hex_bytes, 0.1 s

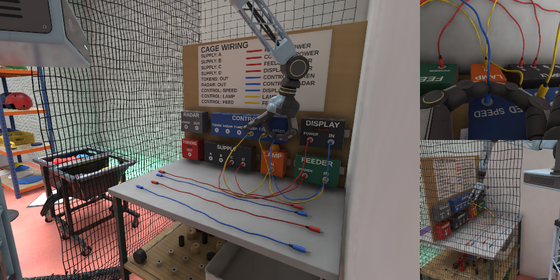R 265 190 887, -12 97 20, -85 -21 48, 0, tips 0 -14 159, 30 124 157, 0 7 161, -30 127 155. Base. Camera 390, 0 22 98, 100 0 0

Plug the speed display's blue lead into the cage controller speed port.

7DD7FC803800800800FFF800800800800800800800800800800800800800800800
